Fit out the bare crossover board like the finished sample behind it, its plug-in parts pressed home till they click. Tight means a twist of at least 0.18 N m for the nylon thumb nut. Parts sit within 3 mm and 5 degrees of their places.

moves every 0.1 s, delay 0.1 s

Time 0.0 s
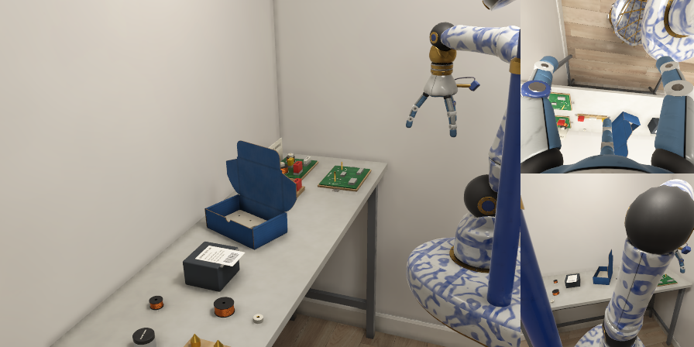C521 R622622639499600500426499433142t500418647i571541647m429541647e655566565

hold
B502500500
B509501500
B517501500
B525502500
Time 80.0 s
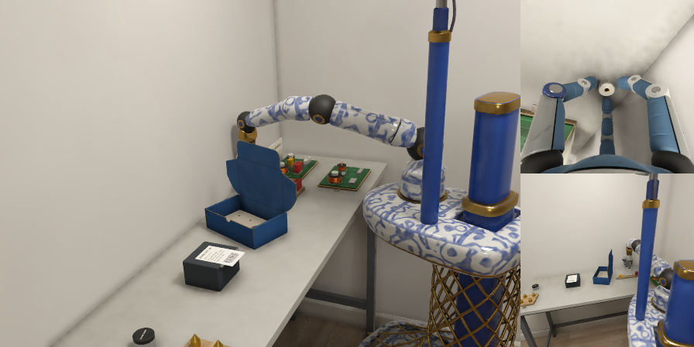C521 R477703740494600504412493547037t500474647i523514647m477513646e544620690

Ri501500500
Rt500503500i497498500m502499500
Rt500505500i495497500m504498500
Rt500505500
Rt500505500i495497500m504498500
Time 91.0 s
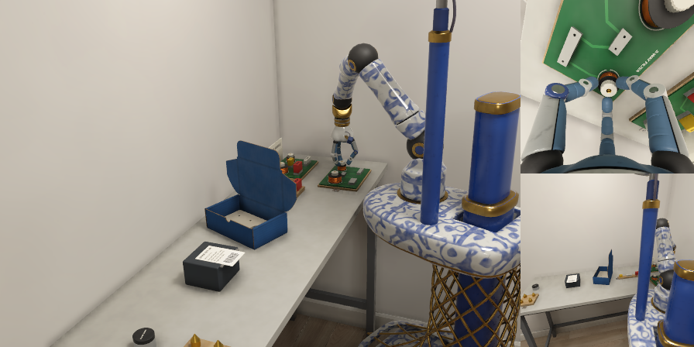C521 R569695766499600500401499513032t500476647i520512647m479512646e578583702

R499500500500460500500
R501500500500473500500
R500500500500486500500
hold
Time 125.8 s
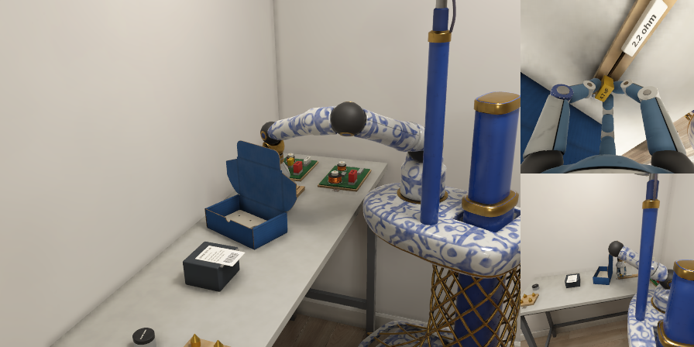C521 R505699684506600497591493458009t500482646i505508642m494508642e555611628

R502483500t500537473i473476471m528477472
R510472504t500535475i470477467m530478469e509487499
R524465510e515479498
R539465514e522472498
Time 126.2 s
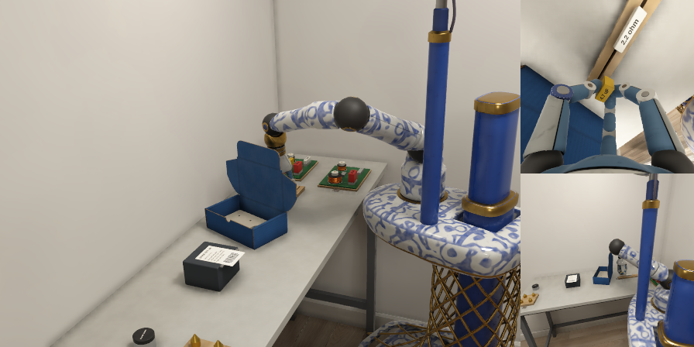C521 R512686686506600497591494458009t500483646i505509642m495509642e559605627

R550468518e526470500
R555473520499500499500e527471501
R558477521
R559484523
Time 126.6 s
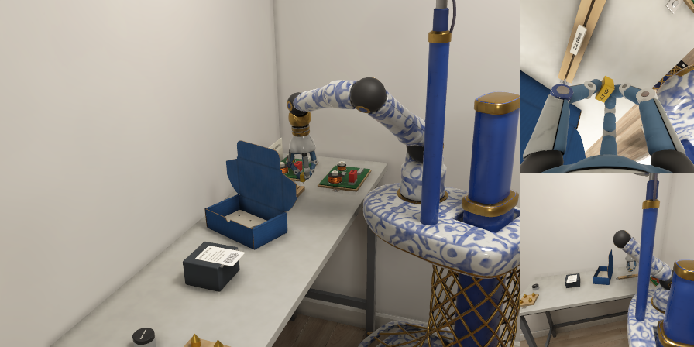C521 R534676693505600496591494458009t500483646i505509642m495509642e572591627

R559492526
R551497535
R538500547500500498500
R527503557
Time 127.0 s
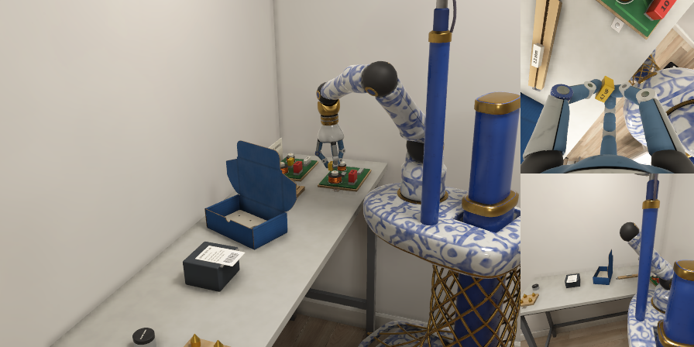C521 R556674707505600496591494458009t500483646i505509642m495509642e575583636

R519507562
R516511563
R514515563501500499500
R513521559e473516555
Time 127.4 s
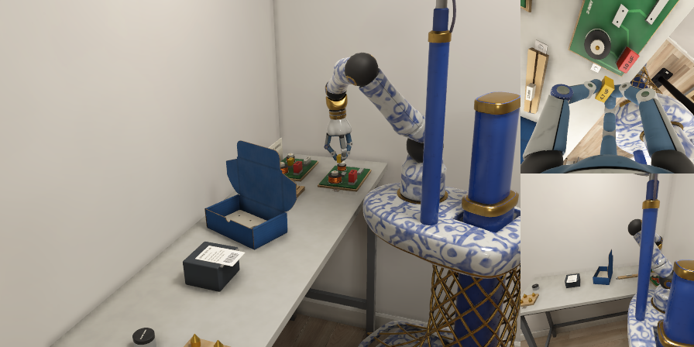C521 R564678733506600495591492458009t500483646i505509642m495509642e566584661

R512528552
R509530538
R505527520
R502518507
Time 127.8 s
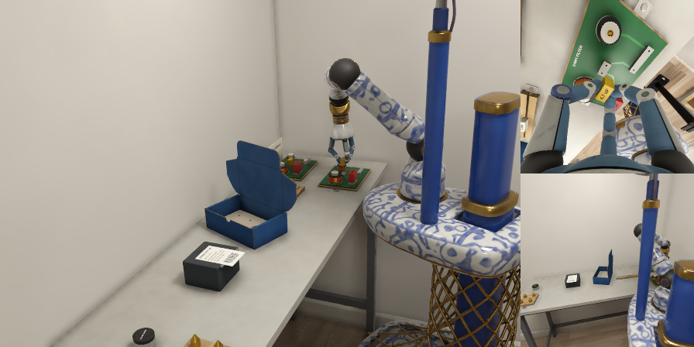C521 R569691749506600495590492458009t500483646i505509642m495509642e559591679

R501508502
hold
R500500500
hold
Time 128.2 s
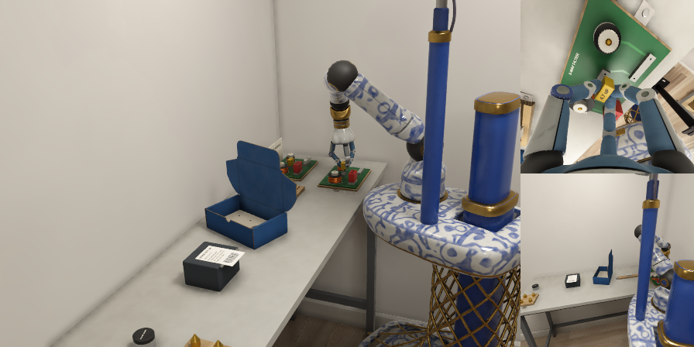C521 R569693750506600496590493458009t500483646i505509642m495509642e558592680

R499501500501500501500
R500503500501500503500
R500504500502500504500
R500505500502500505500
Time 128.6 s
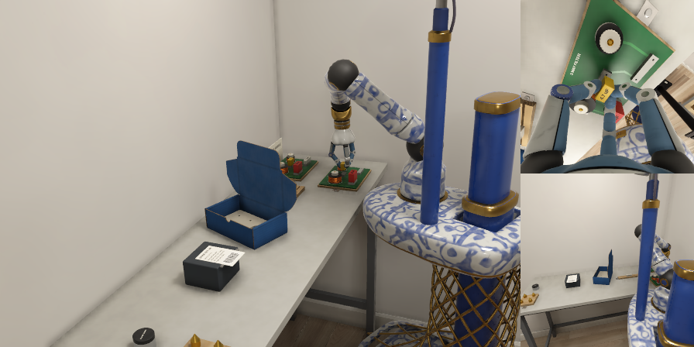C521 R569694750501600499591498458009t500483646i505509642m495509642e559591680

R499506499
R500506500501500502500
R500506500
R500506500
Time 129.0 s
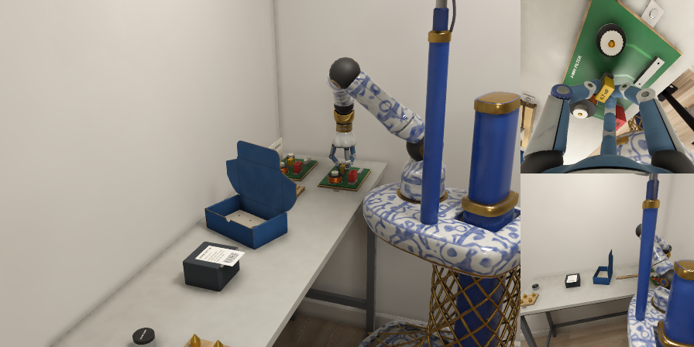C521 R569696750499600500591501458009t500483645i505509642m495509642e560590681

R500508500
R500510500
R500513500
R499515500
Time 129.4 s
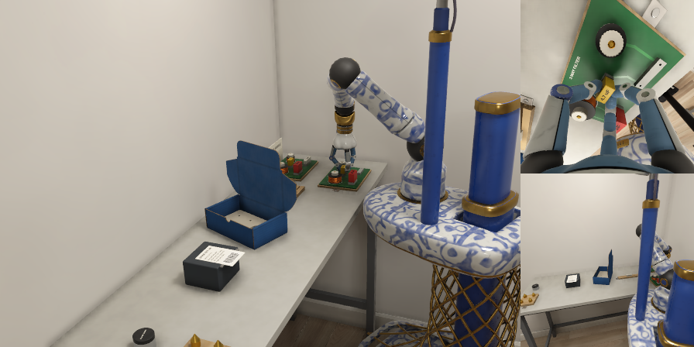C521 R569698750498600500591502458009t500484645i505509642m495509642e560591682

R500514500
R500513499499500499500
R500511500
R500507500t500533477
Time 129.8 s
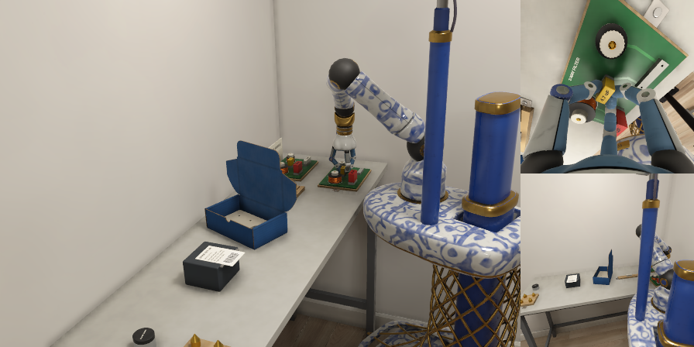C521 R569699750498600500591502458009t500484644i504510642m495510641e559591682

R500504500
R500502500
R500501500
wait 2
R500501500t500518490i482486486m517486487
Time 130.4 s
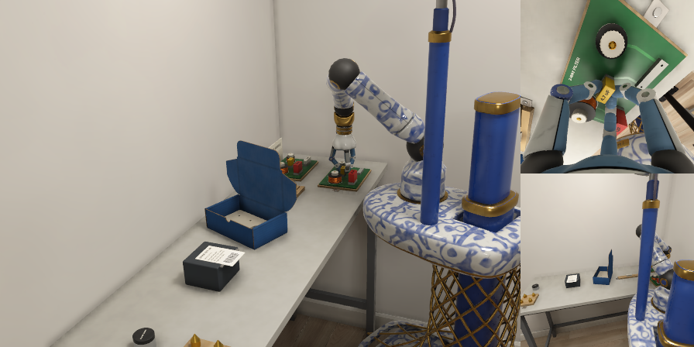C521 R569698750499600500591501458010t500483645i505510643m495510642e560591682

Rt500499500i499500500m501500500
Ri501500500m499500500
R500501500t500499500i501501500m499501500
Rt500499499i501500499m499500499
Rt500498500i501501500m499501500
Rt500491501i511503502m490503502
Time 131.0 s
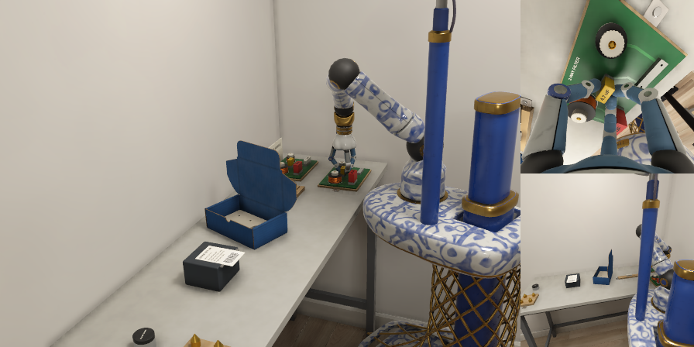C521 R569698750499600500591501458016t500480645i507512643m492512642e560591682

Rt500488501i513504503m487504503
Rt500492501i514502503m487502503
Rt500498501i509501502m491501502
R500494500i506500501m494500502
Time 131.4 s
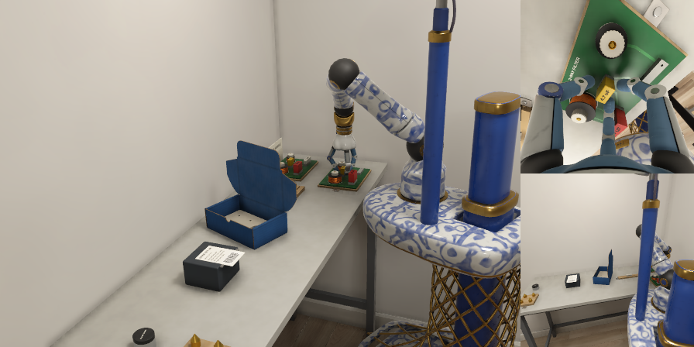C521 R569698750499600500591501458038t500471646i522514646m479514646e560591682

R500483500e504495492
R497472496e507491485
R490463490m499500500e510486477
R478464480e510487469
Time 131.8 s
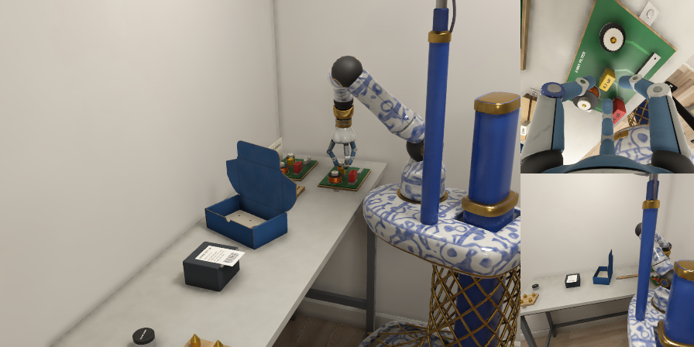C521 R566687748499600500591501458040t500472647i524514646m476514647e563587675

R465474468e507493462
R457485460500500500500e503500459
R453494457
R452499457
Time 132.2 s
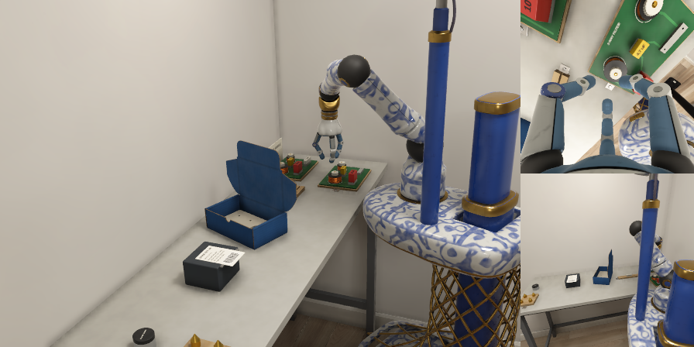C521 R548679733499600500591501458040t500472647i524514646m476514647e564586658

R452500456
R452501456500500500500
R452502456
R455507460
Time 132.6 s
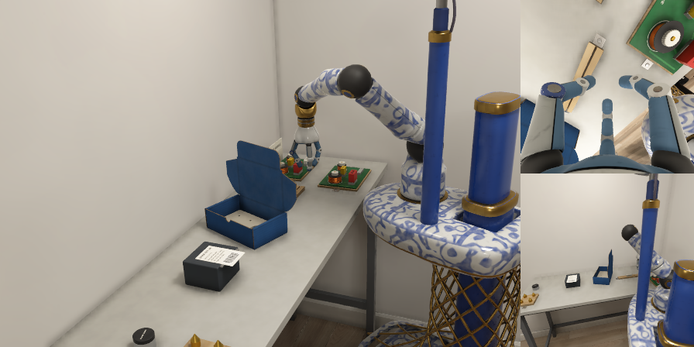C521 R524680712501600501591500458040t500472647i524514646m476514647e562591644

R462513465
R473519475e490518488
R486521487
R495517496
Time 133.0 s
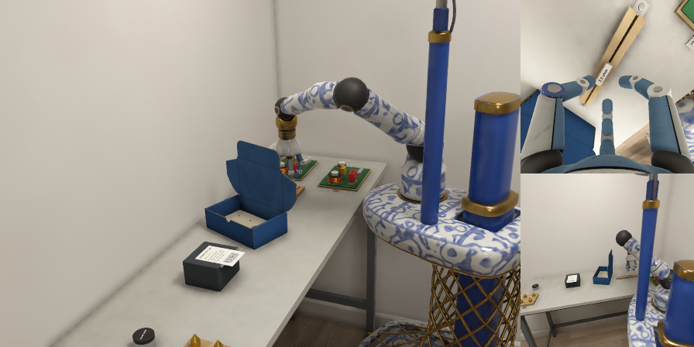C521 R513687703501600500591499458040t500472647i524514646m476514647e558598639

R499508500
hold
hold
R502508500t500503500i498498500m502498500
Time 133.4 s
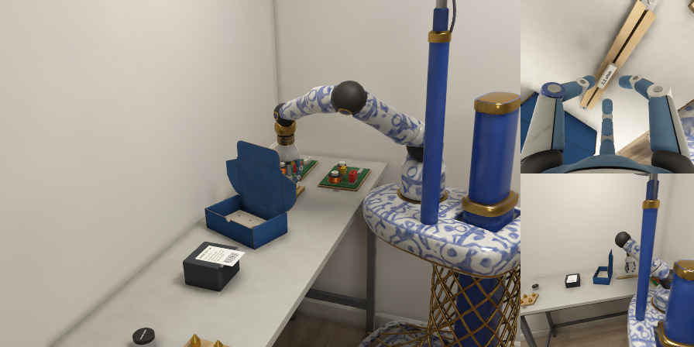C521 R513689703500600500591500458040t500472647i524514646m476514647e557599639

R503517499t500502499i498498499m503498499
R502521500t500506498i493496498m507496498
R501520500t500501500i500501500m501500500
R500516500t500503499i497498499m503498499
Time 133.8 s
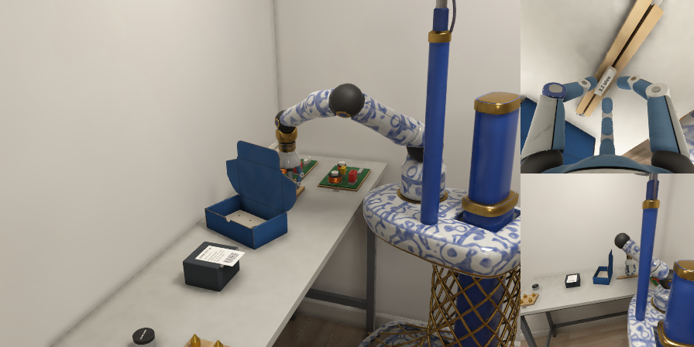C521 R514697703500600500591500458030t500476645i520512645m480511645e555602640

R500510500t500499501i501500501m499501501
Rt500501500i498499500m502499500
R501501500t500504499i495497498m505497498
Rt500501500i499500500m501499500
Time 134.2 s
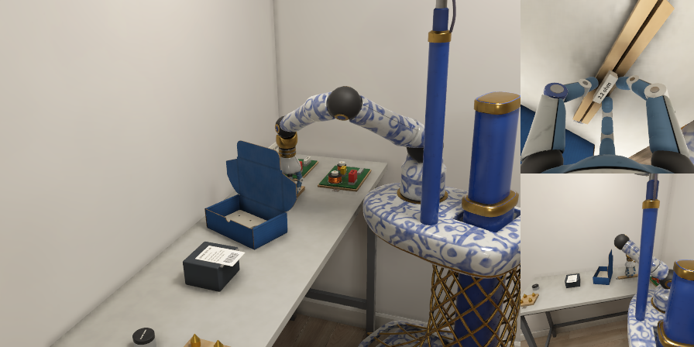C521 R514700703500600500591500458028t500477646i519511645m481511646e554603640

Rt500499501i502501501m498501501
Rt500500501i501501502m499501502
Rt500503501i498499501m502499501
Rt500504500
Rt500505500i496497500m504497500
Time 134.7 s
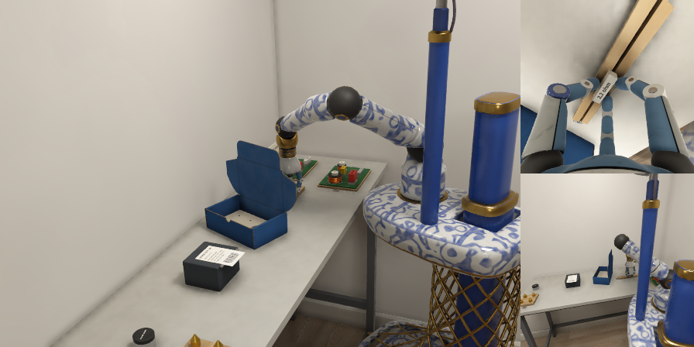C521 R514700703500600500591500458024t500480647i518510647m483510647e554603640

Rt500505500i496497500m504497500
Rt500501500i496497500m504497500
Rt500499500i495497500m500500499
Ri495497499m500500499
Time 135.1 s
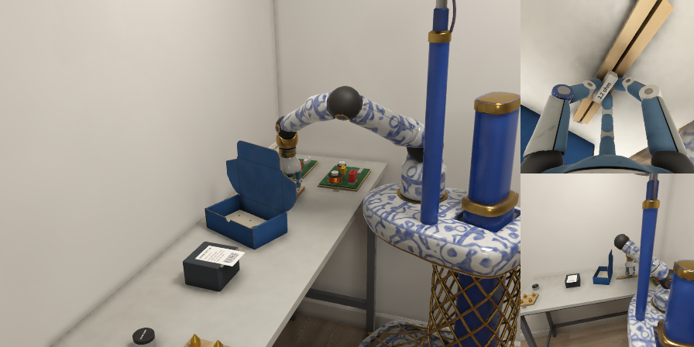C521 R514700703500600500591500458020t500480647i514508647m485509647e554603640

Ri494497499
Ri494496499
hold
Rt500509496i491494494m509495496
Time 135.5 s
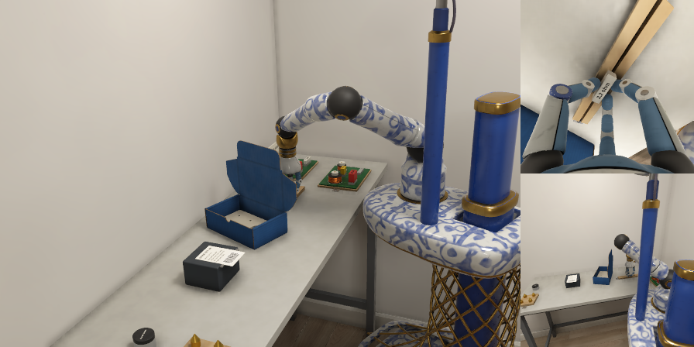C521 R514700703500600500591500458018t500480647i511507648m485509646e554603640

Rt500524487i475484479m526485482
Rt500535477i463478461m537479466
R500498500t500536474i465476460m533479466
R500490501t500535475i467477462m531479467
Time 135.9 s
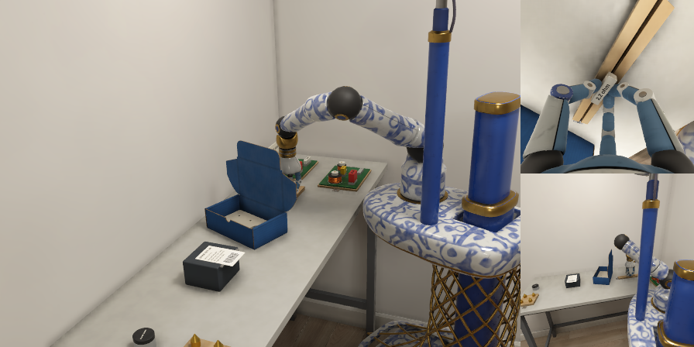C521 R514700703500600500591500458007t500483645i504507643m494507642e554603640

R503480502
R512471509t500534476
R523465518e514480505
R533467526e514479509
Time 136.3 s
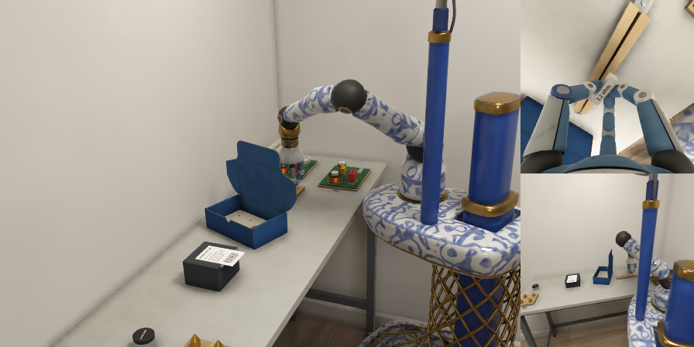C521 R521686708499600500591501458007t500484645i503507643m494507642e559596641

R539472531
R543478534
R545482536
R546487537
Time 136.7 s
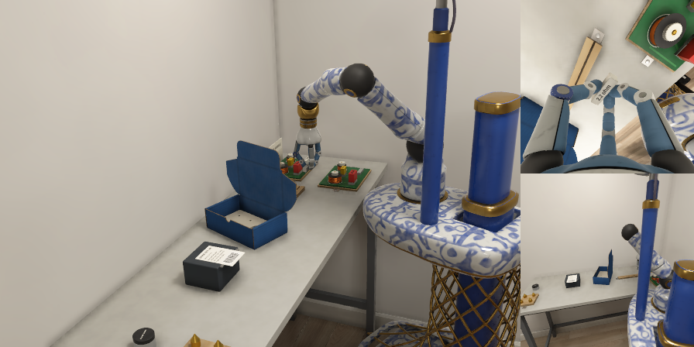C521 R538678720499600500591501458007t500484645i503507643m494507642e566586648

R547491537499500499500
R548495538e503491528
R547497538
R547500537
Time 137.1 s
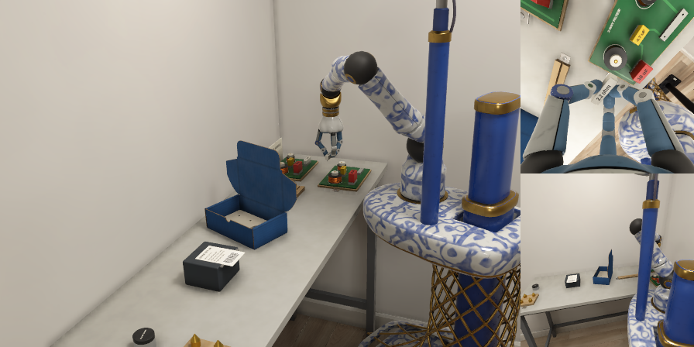C521 R559675736499600499591501458007t500484645i503508643m494507642e569581661

R547504537
R545512537500500499500
R541520534
R532529526
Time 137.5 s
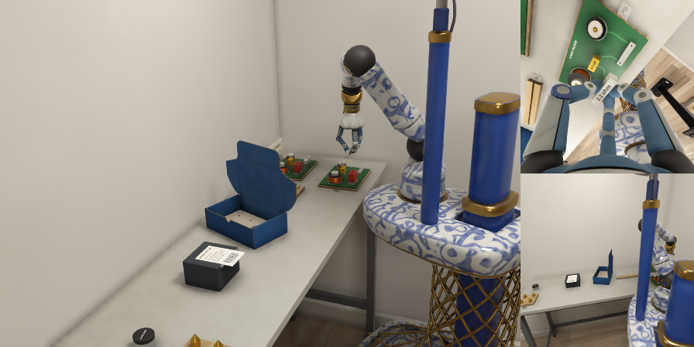C521 R580680751499600498591500458007t500484645i503508643m494507642e570581679

R521535516e489515531
R510532508
R504523503
R502511500
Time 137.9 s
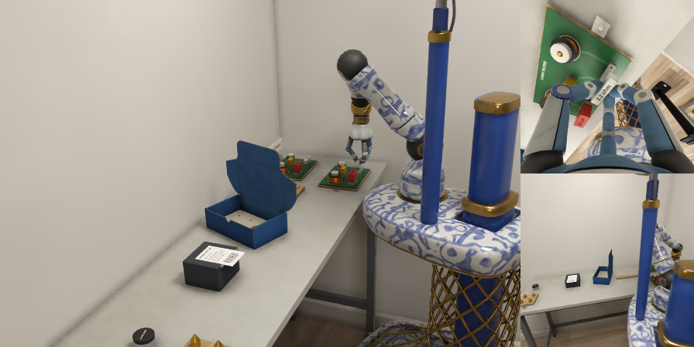C521 R586694755499600499591500458007t500484645i503508643m494507642e567586690

R500503499
hold
hold
R500503502500496500500
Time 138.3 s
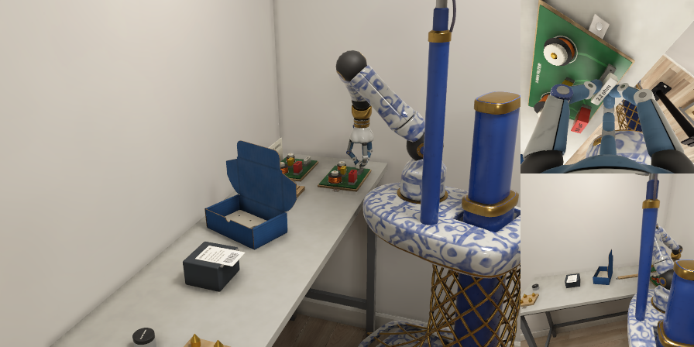C521 R586694755499600499591500458007t500484645i503508643m494507642e567587690

R500507503500493501500
R500507502
R501506500500499500500
R501505500
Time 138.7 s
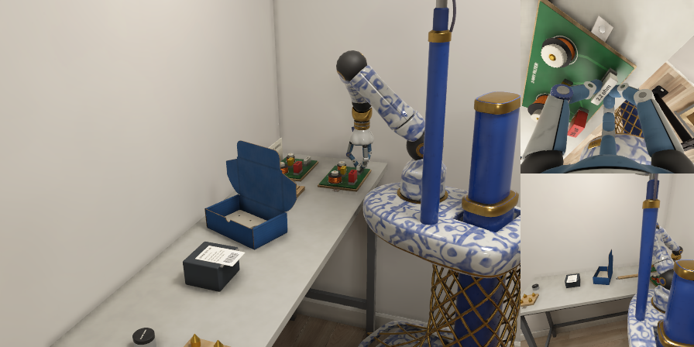C521 R586697756499600499593501464007t500484645i503508643m494507642e567587692

R500506500
R500509500i468476463
R499512500t500533477
R499513499
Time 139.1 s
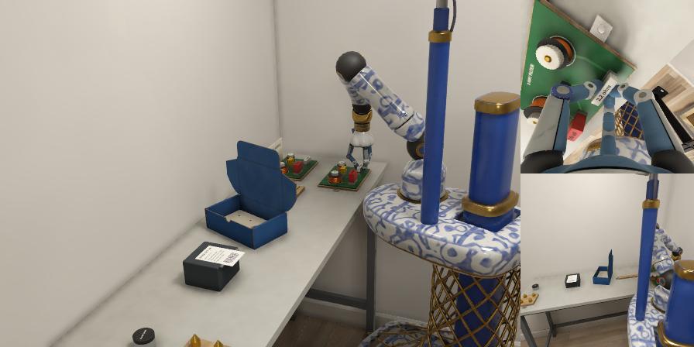C521 R586699756498600499593501464007t500484645i503508643m494508642e566588693

R500513499
R500514500
Rm531478468
R500510500
R500506500
